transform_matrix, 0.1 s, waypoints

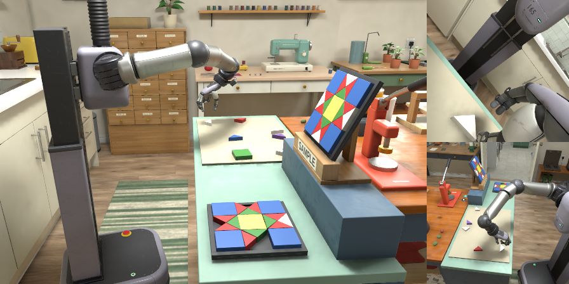R 457 30 879, 0 -1 -100, -98 21 0, 36, tips 12 15 104, 20 64 106, 6 64 105, -9 34 56. Base. Camera 24 -1322 1269, 30 89 -36, 95 -32 0
matrix: -0.215 -0.977 -0.002 0.457 -0.977 0.215 -0.006 0.030 0.007 0.001 -1.000 0.879; gripper: 0.036; thumb: 0.012 0.015 0.104; index: 0.020 0.064 0.106; middle: 0.006 0.064 0.105; ring: -0.009 0.034 0.056
base: 0.000 0.000 0.000

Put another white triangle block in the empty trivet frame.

matrix: -0.218 -0.976 0.001 0.455 -0.976 0.218 0.000 0.024 0.000 -0.001 -1.000 0.880; ring: -0.009 0.034 0.055
base: -0.001 0.000 -0.002
